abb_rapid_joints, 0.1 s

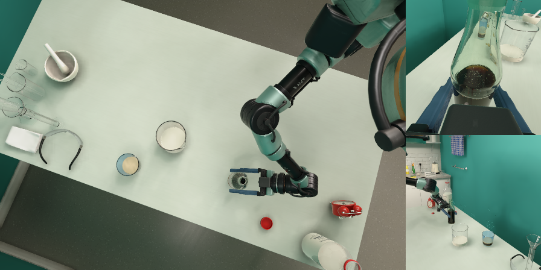R joints -12 81 -123 97 40 -114 147, 451 218 78, 79 -44 -42, -48 -87 0, 59. Torso joints 636. Camera 550 170 1043, -7 -15 -99, -90 43 0
MoveAbsJ [-12.0,81.2,-123.4,97.1,40.2,-114.5,147.4], vmax, fine, tool0;
g_MoveTo 58.6;
Set_torso [636.0];

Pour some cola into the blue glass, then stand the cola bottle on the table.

MoveAbsJ [-12.0,81.2,-123.3,97.3,40.3,-114.6,147.4], vmax, fine, tool0;
g_MoveTo 48.5;
